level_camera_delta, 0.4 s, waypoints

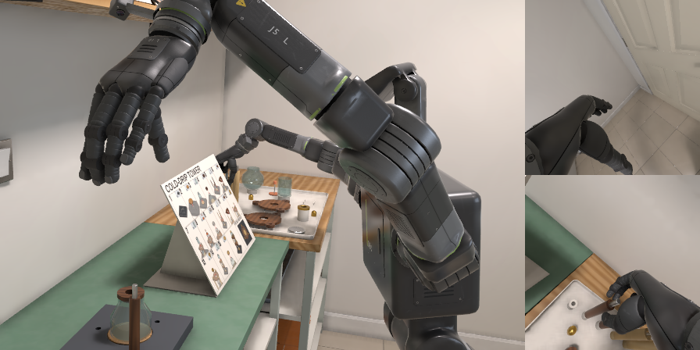R -110 465 1806, -3 100 1, -99 -3 13, 27, tips 15 26 125, 24 68 125, 6 68 125, -9 40 65, -22 39 59. L -138 130 582, 0 100 0, 44 0 90, 96, tips 15 12 123, 21 -106 124, 4 -106 125, -13 -107 122, -28 -104 102. Base. Camera 597, 1 23 97, 100 -6 0

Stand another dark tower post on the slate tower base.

R500503499500500500473t500509500i500492500m500492500r500500500l500500500 L500500500 B500500500
